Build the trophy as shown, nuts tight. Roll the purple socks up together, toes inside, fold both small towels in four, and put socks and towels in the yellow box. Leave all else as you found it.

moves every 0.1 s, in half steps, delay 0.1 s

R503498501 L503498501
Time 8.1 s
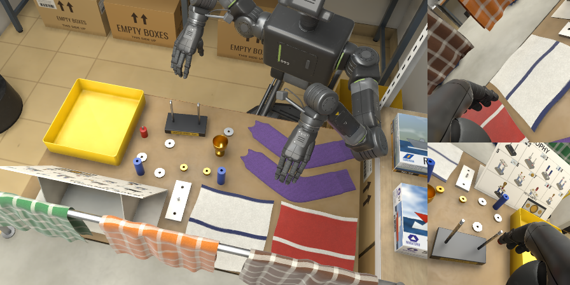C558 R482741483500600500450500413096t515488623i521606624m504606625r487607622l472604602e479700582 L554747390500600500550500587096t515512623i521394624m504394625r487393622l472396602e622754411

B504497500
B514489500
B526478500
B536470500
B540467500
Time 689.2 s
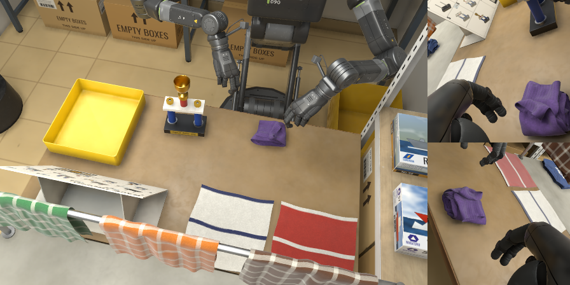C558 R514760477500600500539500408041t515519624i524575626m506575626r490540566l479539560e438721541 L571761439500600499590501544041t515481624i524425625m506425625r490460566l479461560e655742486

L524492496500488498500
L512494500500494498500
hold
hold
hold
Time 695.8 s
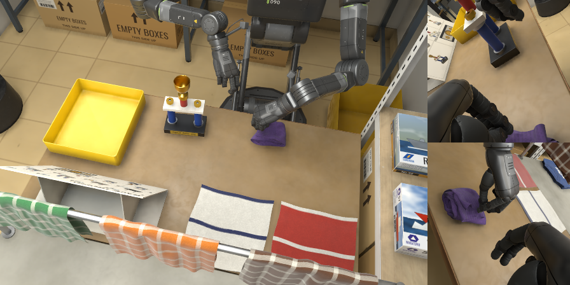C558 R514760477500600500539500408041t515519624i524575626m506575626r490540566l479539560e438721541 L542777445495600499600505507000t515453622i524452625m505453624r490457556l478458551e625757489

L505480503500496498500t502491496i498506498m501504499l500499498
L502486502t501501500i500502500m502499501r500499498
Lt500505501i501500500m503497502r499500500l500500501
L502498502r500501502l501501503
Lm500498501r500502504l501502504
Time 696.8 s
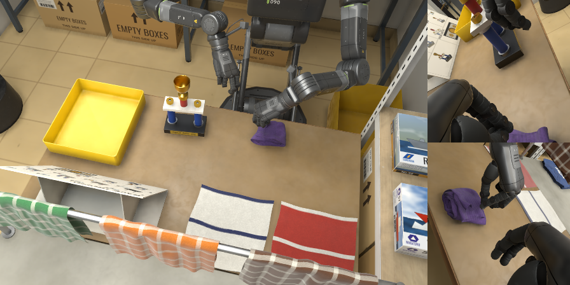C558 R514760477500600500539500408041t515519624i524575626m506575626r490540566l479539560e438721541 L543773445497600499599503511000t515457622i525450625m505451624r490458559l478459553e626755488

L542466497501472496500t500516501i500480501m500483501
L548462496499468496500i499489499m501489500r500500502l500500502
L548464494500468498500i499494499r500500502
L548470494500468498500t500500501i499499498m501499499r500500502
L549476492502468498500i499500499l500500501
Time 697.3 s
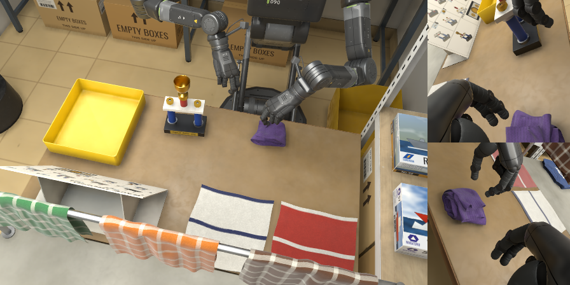C558 R514760477500600500539500408041t515519624i524575626m506575626r490540566l479539560e438721541 L553765444499600499594501534034t515478624i525429627m505429626r490459564l478460558e633755488

L551482490502468500500r500501501
L551486488500468500500r500501501l501500501
L551490488500470500500t500499500i499501500m500501500
L551488488500470500500
L549490488500470500500i500501499
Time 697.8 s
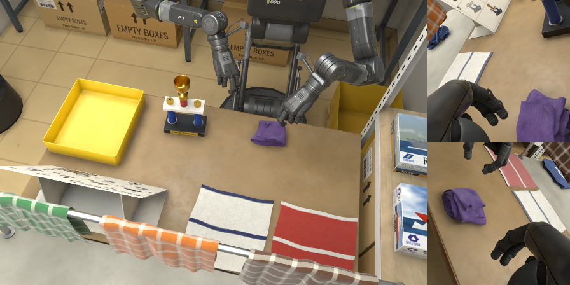C558 R514760477500600500539500408041t515519624i524575626m506575626r490540566l479539560e438721541 L565761441500600500581500558033t515477624i524429626m506429625r490460566l479460559e640755489

L541490489500474498500
L531492493500480498500
L522494497500488500500
L512496498500494500500
hold
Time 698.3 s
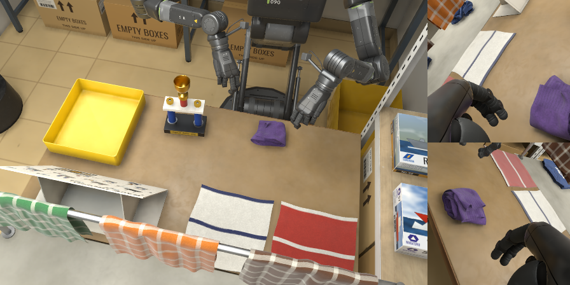C558 R514760477500600500539500408041t515519624i524575626m506575626r490540566l479539560e438721541 L574760438500600500568500573031t515477624i524430625m506430625r490460566l479460559e644755491

hold
hold
R502492502 L500492502
R502478502e504500501 L502478502e500480502
R502460502e509498505 L502460502e503458504
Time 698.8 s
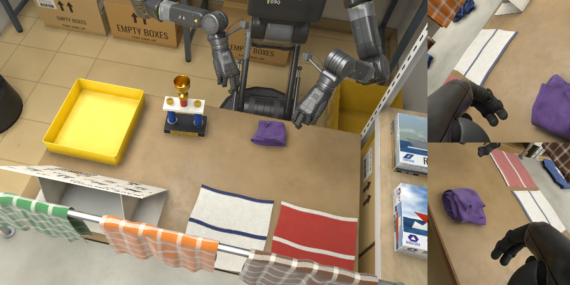C558 R514759477500600500538500408041t515519624i524575626m506575626r490540566l479539560e438721541 L574759438500600500568500574031t515477624i524430625m506430625r490460566l479460559e644755491

R502448502e513492504 L502448502498500500500e505444505
R501448504e513488504 L503450504e505446503
R502456502e513490504 L502456502e503452506
R502472502e513496504 L500470502e503464506
Re511508502 L500488500
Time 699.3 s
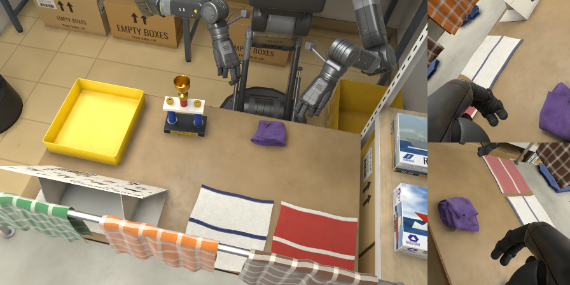C558 R514748477500600500538500408041t515519624i524575626m506575626r490540566l479539560e440719542 L574747438500600499568500574031t515477624i524430625m506430625r490460566l479460559e645743491

hold
L502500502
hold
hold
R504500489500506500500t500503500i500498500m500498500 L499500494500502500500t500498500i500501500m500501500
R508504474500514500500t500506500i500494500m500494500 L496504486500504500500t501497499m500502499
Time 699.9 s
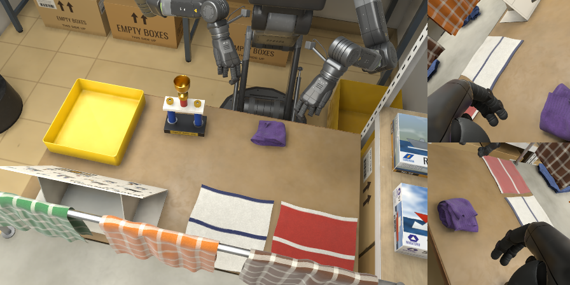C558 R514747477500600500538500408041t515519624i524575626m506575626r490540566l479539560e442720542 L574747438500600500568500574031t515477624i524430625m506430625r490460566l479460559e645741492

R515508457500524500500t500506500 L491508479500508500500t501491499i499503500m500504499r500499498l500500499
R518510447500532502500t500504499i500498499m500498499 L490510475500510502500t500498500i499500500m500501500r500499500l500501500
R520512438500536500500t501512497i499494498m500494498r500500498l500501498 L489514469500512500500t500495499i500502499m500502499r500500499l500500499
R522512436500536500500t500503500i500498500m500498500r499500500l501500500 L486516466500512500500t499504501i500499501m500499501r500500501l500500501
R522512434498538500500t501507499i500495500m500495499r500500498l500500499 L484516464500514500500i500499501l500500501
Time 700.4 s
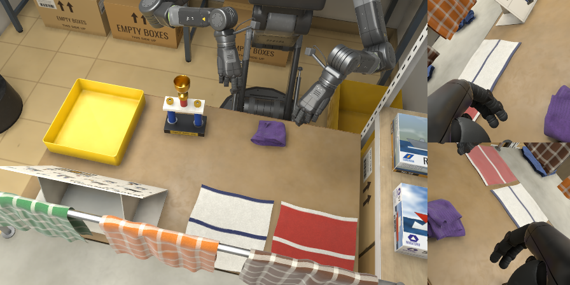C558 R517750466500600501518500402026t515527623i523568625m506569625r490540565l479539559e449726532 L572750433500600500572500569023t515471624i523432625m506433625r490459565l479461559e643740490

R520512436498536502500t499494502i501502501m500502501r500500501l500500501 L484516466500514502500r500500501
R514512435498536502500 L486514464498514502500t500502500
R508514434498534500500 L486516464498514500500
R499516433498532500500t500498500i500501500 L486516462500514500500
R494516434500528500500 L482516464500514500500
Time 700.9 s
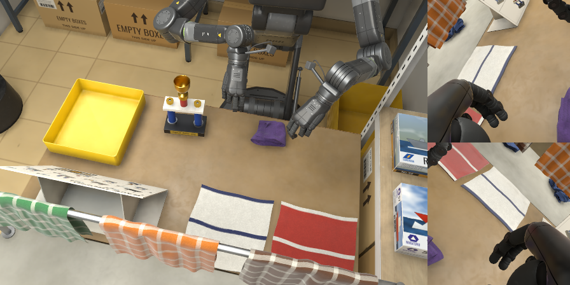C558 R521754449500600500487500401027t515526625i524568625m506568625r490540566l478539559e463730518 L568755423500600500580500560028t515475624i523431626m506432626r490460566l479461560e637737487

R489516433500526500500 L484516462500514500500
R487518433498526500500 L484516464498514500500
R485518433498526502500e538492470 L486516466498512500500
R485516433498526502500e539488467 L487514472498510500500
R486514439498524500500 L488510476500508500500
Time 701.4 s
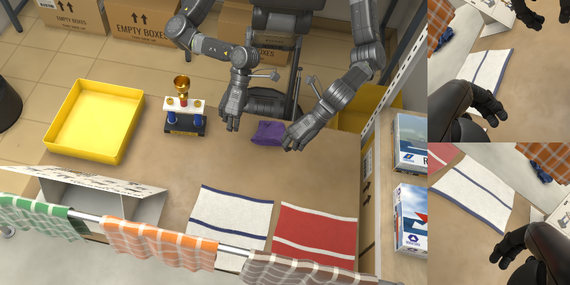C558 R518759432500600501465501407028t515525624i524568625m506568625r490540566l478539559e473730510 L564759413500600501587499549028t515475624i523431626m506432626r490460566l479461560e629732483

R490514449498520500500 L491508479500508500500
R492508463498516500500 L494504485498506500500
R494504477498510500500 L496502490498504500500
R498500490 L497500496
hold
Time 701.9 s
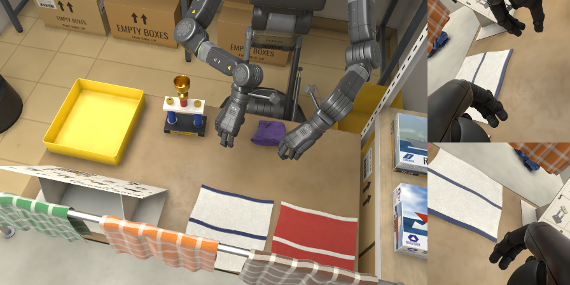C558 R515762420500600501450500413028t515525624i524568625m506568625r490540566l478539559e481728504 L562762408500600500590500544028t515475624i523431626m506432626r490460566l479461560e624728481

hold
R500498502
hold
Re495486495
Re482464491
Re476444488
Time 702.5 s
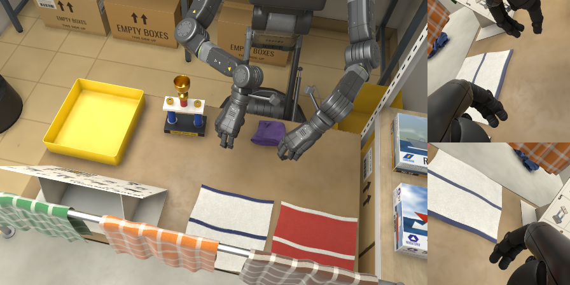C558 R515762419500600500450500414028t515525624i524568625m506568625r490540566l478539559e481727504 L561762408500600500590500544028t515475624i523431626m506432626r490460566l479461560e623728481

R500496502e478438487
Re482436487
Re486436488
R500496502e490434487
Re496434488
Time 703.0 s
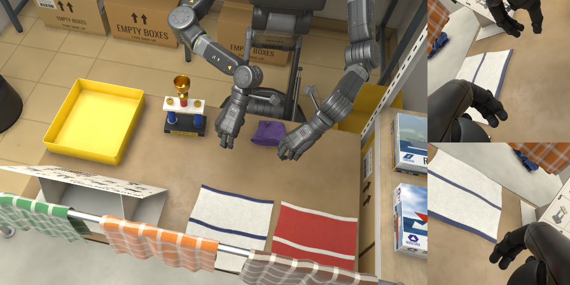C558 R515762419500600500450500414028t515525624i524568625m506568625r490540566l478539559e475713501 L561762408500600500590500544028t515475624i523431626m506432626r490460566l479461560e623728481

Re502436488
Re506434489
Re512434488
Re517434489
Re521434491
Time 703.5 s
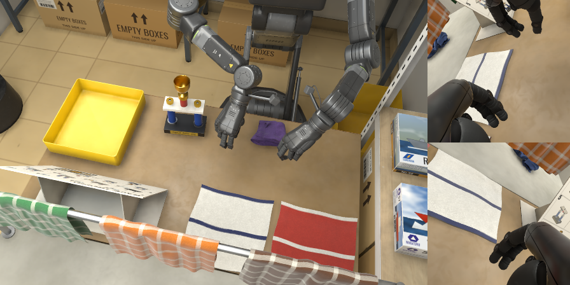C558 R515762419500600500450500414028t515525624i524568625m506568625r490540566l478539559e475696499 L561762408500600500590500544028t515475624i523431626m506432626r490460566l479461560e623728481

Re525438490
Re531436493
Re537440492
Re541444493
Re541454493
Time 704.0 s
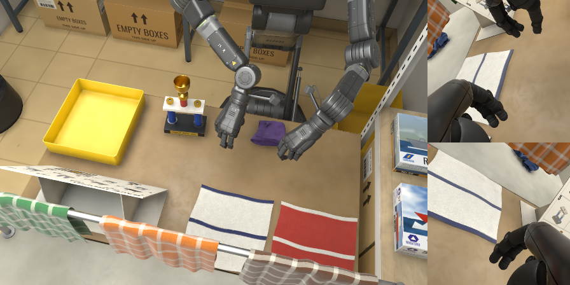C558 R515762419500600500450500414028t515525624i524568625m506568625r490540566l478539559e482680497 L561762408500600500590500544028t515475624i523431626m506432626r490460566l479461560e623728481

hold
hold
hold
hold
hold
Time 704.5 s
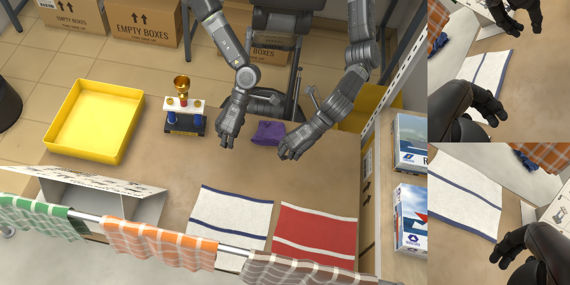C558 R515762419500600500450500414028t515525624i524568625m506568625r490540566l478539559e486674496 L561762408500600500590500544028t515475624i523431626m506432626r490460566l479461560e623728481

hold
Le488504502
Le477510506
Le469514509
Le467514509
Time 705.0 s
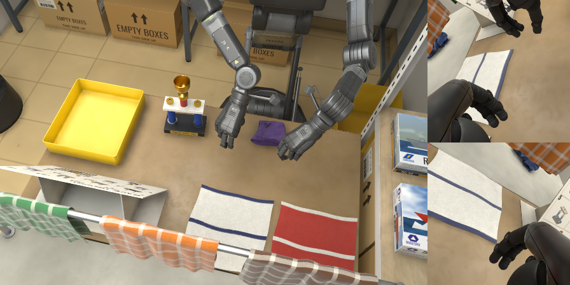C558 R515762419500600500450500414028t515525624i524568625m506568625r490540566l478539559e486674496 L561762408500600500590500544028t515475624i523431626m506432626r490460566l479461560e622729481

hold
Le484504503
R500496502
hold
hold
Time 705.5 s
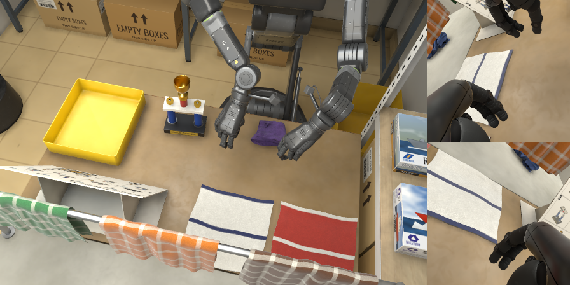C558 R515762419500600500450500414028t515525624i524568625m506568625r490540566l478539559e486674496 L561762408500600500590500544028t515475624i523431626m506432626r490460566l479461560e617732483

hold
B502500500
B510501499
B522503498
B534504497
B543505496
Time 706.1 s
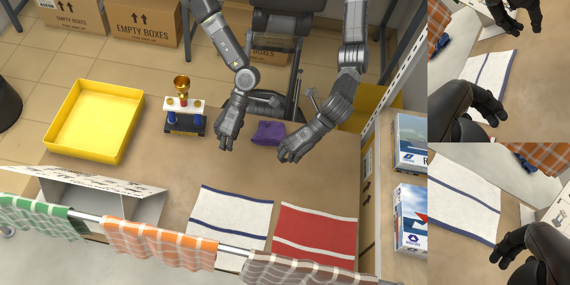C558 R514761415500600500449500414028t515525624i524568625m506568625r490540566l478539559e486674492 L560761403500600500590500544028t515475624i523431626m506432626r490460566l479461560e616731479

B547506496
B548506496
B543505496
B535504497
B525503498
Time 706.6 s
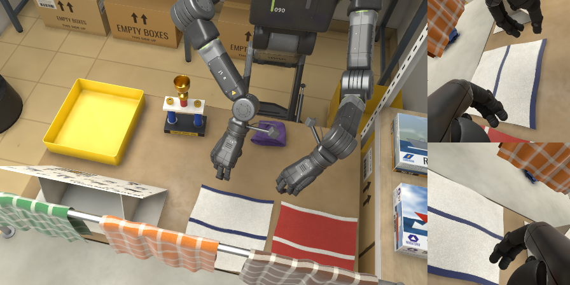C558 R511763389500600501448501414028t515525624i524568625m506568625r490540566l478539559e484674470 L557763377500600501591500542028t515475624i523431626m506432626r490460566l479461560e615732454

B512501499
hold
hold
hold
R500502498500502500500
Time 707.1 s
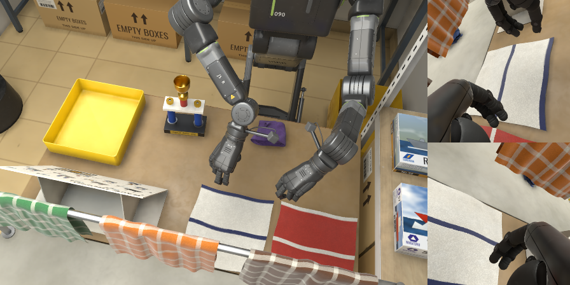C558 R511761387500600500448500415028t515525624i524568625m506568625r490540566l478539559e483673464 L557761374500600500591500542028t515475624i523431626m506432626r490460566l479461560e614732448

R501504494
hold
hold
hold
hold
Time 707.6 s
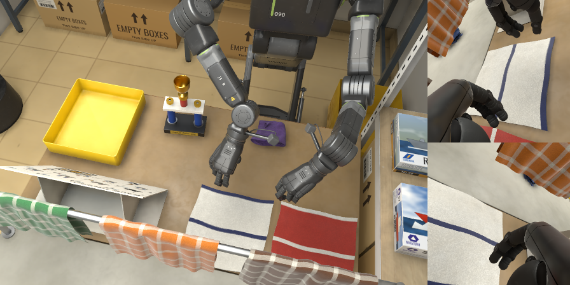C558 R511762386500600500447500415028t515525624i524568625m506568625r490540566l478539559e484674463 L557762373500600500591500542028t515475624i523431626m506432626r490460566l479461560e614732448

hold
R494504501 L496504503i500501500
R488512502e486520501 L489512504
R478522504e474534503 L481522506500498500500
R472528505498498500500e468542504 L477526506
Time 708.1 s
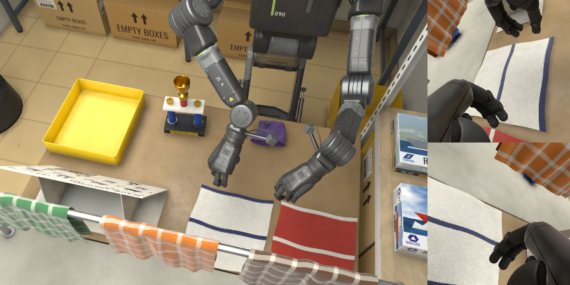C558 R509764386500600500447500415028t515525624i524568625m506568625r490540566l478539559e483675463 L555764374500600500591500542027t515475624i523432626m506432626r490460566l479461560e613732448

R468532504e467546506 L475530509498496502500
R468532504498498500500e467546508 L473532509
R468534504e469548510 L473538509e491512504
R468532504498498500500e472548511 L475536507498498500500e479504510
R470532503e475546511 L477534506498496502500e480502512
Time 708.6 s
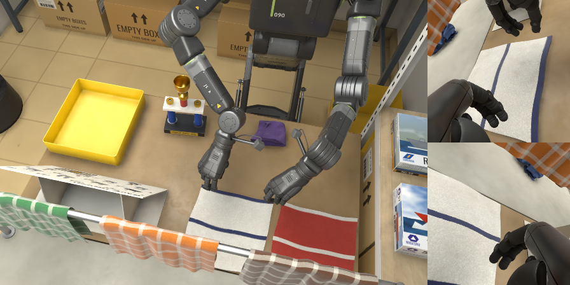C558 R501772386499600499448499414028t515525624i524568625m506568625r490540566l478539559e475685465 L549773375499600500590501544027t515475624i523432626m506432626r490460566l479461560e610736450

R472536503 L477540508e483504509
R478540504 L485542507e496502501
R484538503 L491538504498498500500e496500501
R490538502 L496534503e498498500
R496534501498500500500 L497532505e500496498
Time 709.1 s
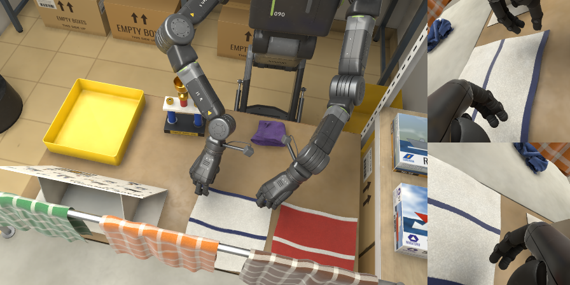C558 R495782386499600499449499414028t515525624i524568625m506568625r490540566l478539559e471694467 L544783376499600499589502546027t515475624i523432626m506432626r490460566l479461560e608736451

R500530502 L501528504e498498498
R502522502 L502520502e496498499
R503518504 L502516502e494498499
R502510502 L502510502e494498499
R500504502
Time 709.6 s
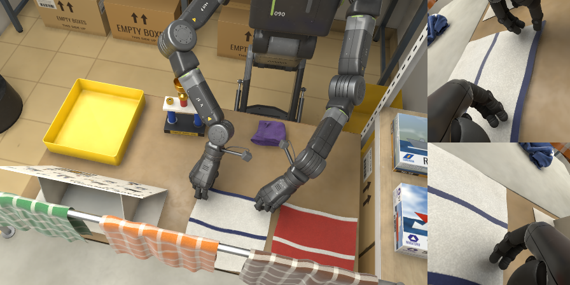C558 R495789387499600498449498414028t515525624i524568625m506568625r490540566l478539559e472699466 L544789376499600499589502546027t515475624i523432626m506432626r490460566l479461560e607736451

L501500504
hold
hold
L502496502
hold
hold
L502496502
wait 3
Re507496495
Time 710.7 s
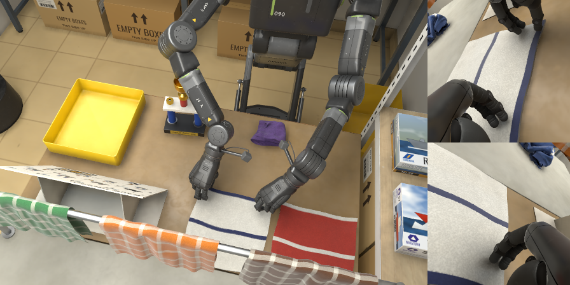C558 R495789386499600498449498414028t515525624i524568625m506568625r490540566l478539559e472699466 L544789376498600499589502546027t515475624i523432626m506432626r490460566l479461560e607736452

R502498502e518478489
Re526468485
Re533464482
Re534466484
Re538468483
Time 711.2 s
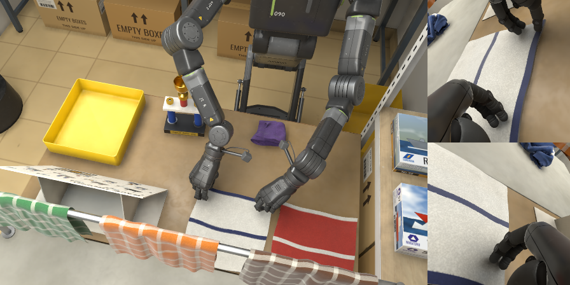C558 R495790386499600498449498414028t515525624i524568625m506568625r490540566l478539559e476694464 L544789376498600499589502546027t515475624i523432626m506432626r490460566l479461560e607736452

Re534476486
hold
hold
hold
hold
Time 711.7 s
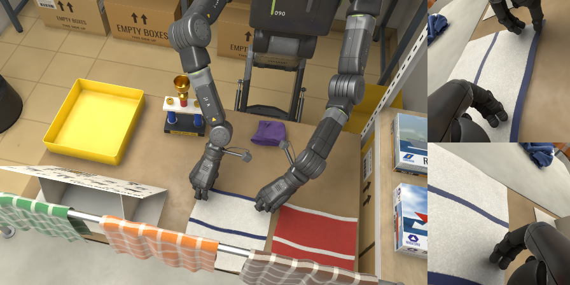C558 R495790386499600498449498414028t515525624i524568625m506568625r490540566l478539559e482688462 L544789376498600499589502546027t515475624i523432626m506432626r490460566l479461560e607736452

hold
R502498500 L503500504
R502502500e496514501 L503502504
R502504500e492520501 L502504502
R498504500e490522502 L500504502
R500502498e492516503 L500502502e501492494
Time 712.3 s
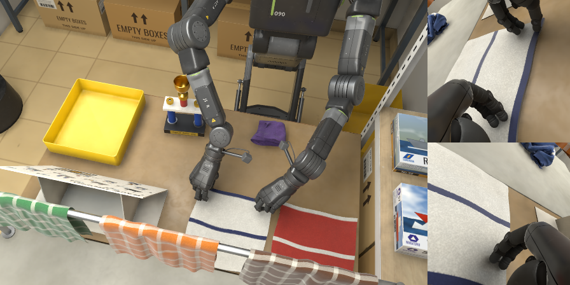C558 R495791386499600498449498414028t515525624i524568625m506568625r490540566l478539559e481690462 L544790376498600499589502546027t515475624i523432626m506432626r490460566l479461560e607736452

R500502500e494516501 Le505492493
L504502501
Lm501499499
Li501500499
hold
hold
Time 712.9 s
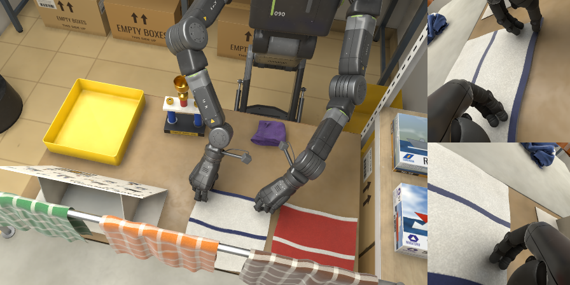C558 R495791386499600498449498414028t515525624i524568625m506568625r490540566l478539559e480692462 L544791376498600499589502546027t515474624i524432625m507432625r490460566l479461560e608736451

R500500500t500506500i500496500m500495500 L500500502t500495500i500503500m500503500
Re492514503 L498500502m500504501
R500502498i500495500m500495500 L498500500i500503501
R498502498t500505500i500495500m500495500e492518503 L498500500t500496500i500504500m500504500
R498500498t500505500i500495500m500495500e492516503 L498500500t500496500i500505500m500505500
R498500498t500505500i500495500m500495500e492516503 L498500500t500496500i500506500m500505500
